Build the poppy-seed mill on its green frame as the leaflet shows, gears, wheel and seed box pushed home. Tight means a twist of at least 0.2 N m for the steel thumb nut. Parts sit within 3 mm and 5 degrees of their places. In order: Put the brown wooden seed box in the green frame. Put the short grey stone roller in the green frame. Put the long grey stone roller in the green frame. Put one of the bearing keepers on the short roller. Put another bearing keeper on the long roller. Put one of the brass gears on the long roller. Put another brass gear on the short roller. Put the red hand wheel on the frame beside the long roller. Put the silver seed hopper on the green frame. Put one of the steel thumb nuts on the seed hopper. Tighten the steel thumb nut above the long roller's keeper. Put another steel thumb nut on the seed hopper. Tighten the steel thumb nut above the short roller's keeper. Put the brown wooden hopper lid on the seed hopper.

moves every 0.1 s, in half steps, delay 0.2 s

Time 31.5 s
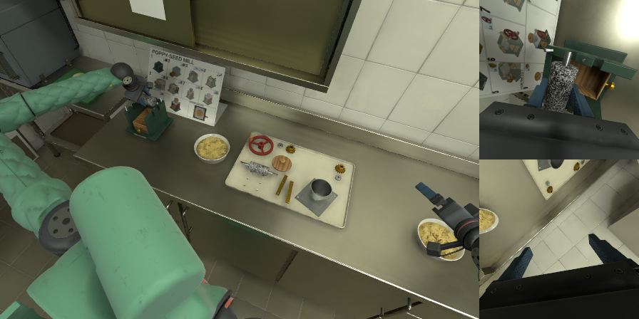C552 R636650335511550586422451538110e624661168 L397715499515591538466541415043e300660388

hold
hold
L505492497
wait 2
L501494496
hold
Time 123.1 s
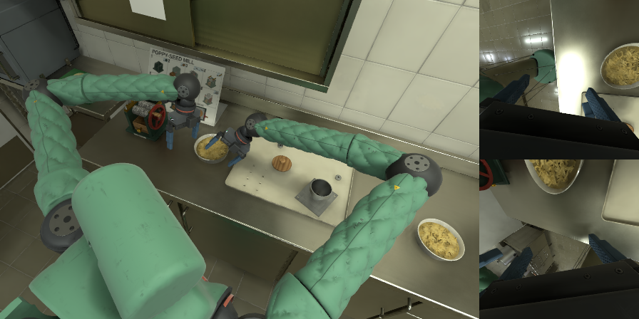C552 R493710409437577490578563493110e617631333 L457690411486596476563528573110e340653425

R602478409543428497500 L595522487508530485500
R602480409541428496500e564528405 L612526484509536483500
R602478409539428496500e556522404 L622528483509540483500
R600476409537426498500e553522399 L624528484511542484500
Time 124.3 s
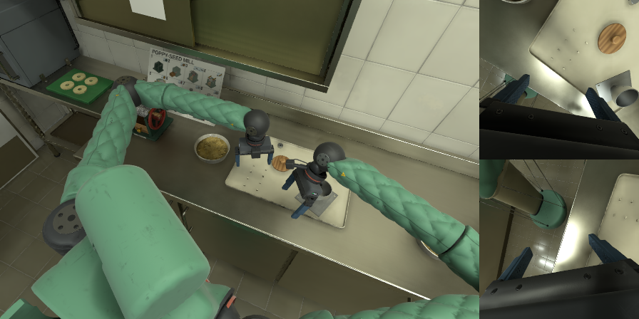C552 R557697351465591480473510596110e649644260 L530709402507600503600493501110e409661445

R598476410518420503500e501522391 L624530486520542491500e617512491
R597476414516420503500e497520394 L622528487522540491500
R595474414516420503500e491524395 L624528486521542493500
R586476421512428504500e486518409 L622528487521540493500
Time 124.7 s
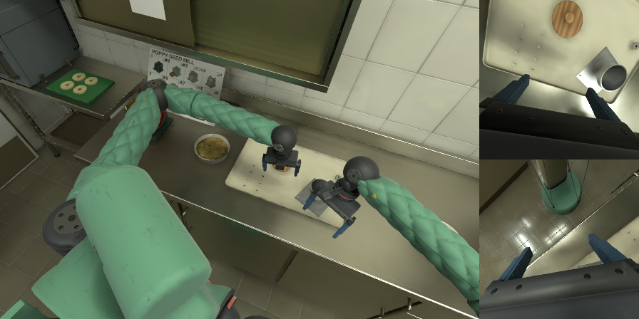C552 R578692332475594477424496565110e649648233 L558716398515598513594490469110e435662443

R574482433508438503500 L620528487523540496500
R555484450506452503500 L611526490523536496500
R536486465504468501500 L595524491519532497500
R522490479502480500500 L574522494515526496500
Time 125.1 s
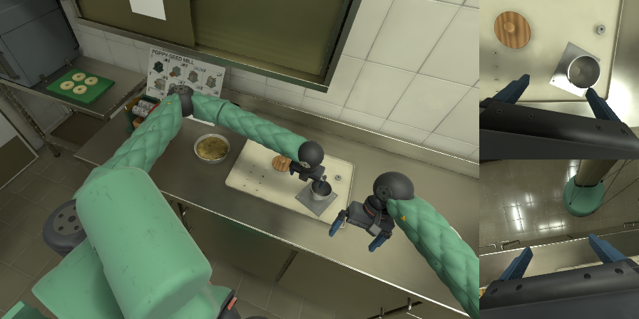C552 R594689318483595475403489524110e646652214 L584722395522595523581495442110e457663437

L551516496512518498500
L533512499509510497500
R496496499 L514506500504504499500
L502502498
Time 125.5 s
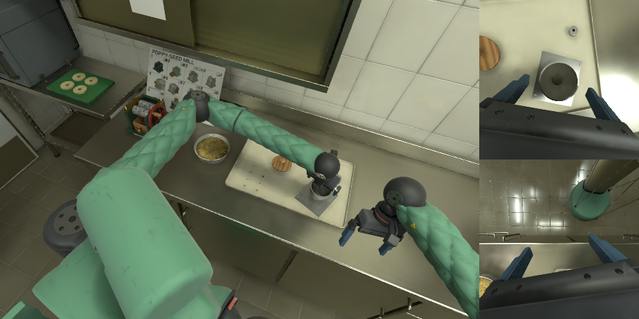C552 R597688315485596475402488515110e645653211 L596727394527592527572500430110e468664432

hold
L498498500
hold
hold
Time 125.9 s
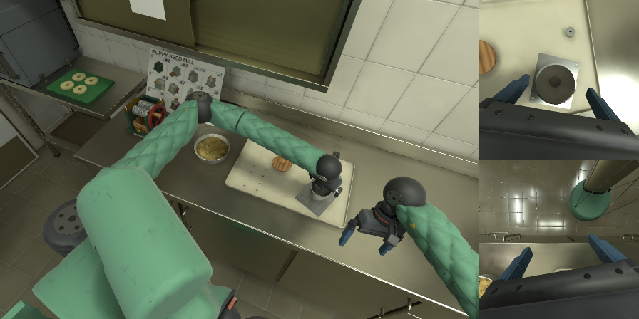C552 R597688315485596475402489515110e645653211 L597728393527592528571500430110e468664432

hold
hold
L496496499
R493496503 L492496501
R491496503 L491496503
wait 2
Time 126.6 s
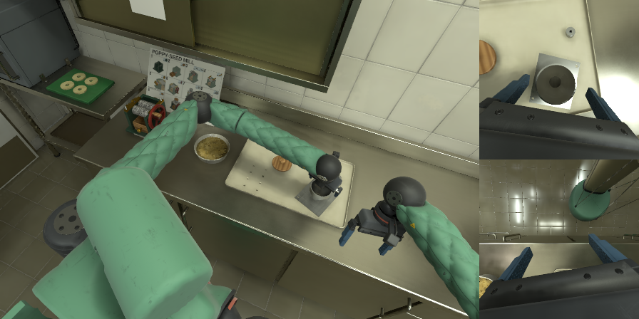C552 R597688315485596475402489515110e645652212 L597728394527592528571500430110e468664432

hold
L498508500
L500520502500502498500
L499532504e509518495
